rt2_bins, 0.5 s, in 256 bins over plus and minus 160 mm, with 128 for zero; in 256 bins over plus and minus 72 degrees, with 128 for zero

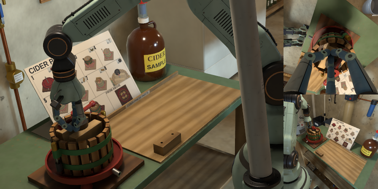R 404 349 213, 0 0 -100, 100 -3 0, 3, tips 0 -10 147, 8 4 146, -8 5 146. Base. Camera -475 1050 865, 58 -67 -46, -78 -62 -8

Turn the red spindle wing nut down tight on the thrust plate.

0 193 111 127 128 128 145 250 128 128 128 128 128 128 128 128 128 128 128 128
